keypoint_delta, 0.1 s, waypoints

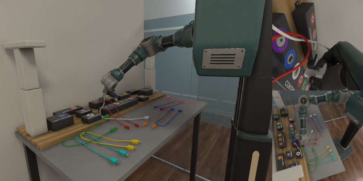R -143 291 1052, 46 64 62, -78 -4 62, 5, tips 16 32 124, 16 60 126, 6 45 65, -10 41 57, -22 41 52. Base. Camera 402, 0 23 97, 100 1 0

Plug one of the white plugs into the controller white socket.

R502510499494502504503501497t500507499i501493498m500500500r500500500l500500500 B500500500
